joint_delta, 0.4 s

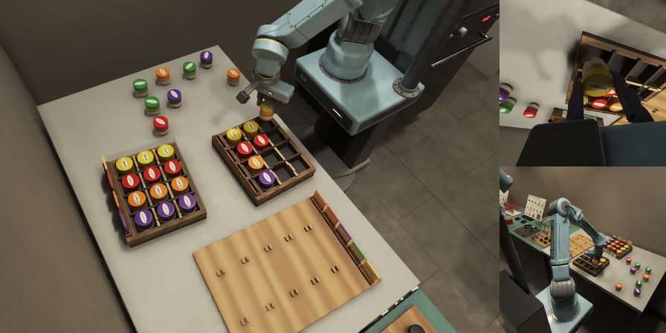R joints -50 35 -54 128 35 46 102, 445 52 119, 1 0 -100, -48 88 -1, 41. Torso joints 531. Base. Camera 914 581 861, -36 -41 -84, -83 55 9

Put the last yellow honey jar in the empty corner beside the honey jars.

R495502501500502499504490 B500500500
